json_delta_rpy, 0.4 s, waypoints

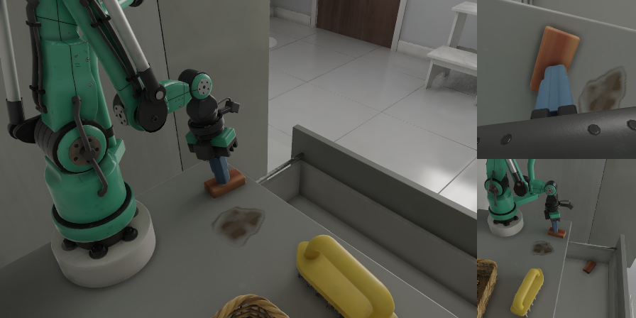R 165 143 32, 18 -1 -98, 91 -39 16, 0. Camera 240 -400 473, -7 80 -60, 100 6 -3

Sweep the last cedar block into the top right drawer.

{"arm": {"position": {"x": 47.9, "y": 11.2, "z": -1.8}, "rotation": {"roll": 7.6, "pitch": -3.8, "yaw": -0.3}}}
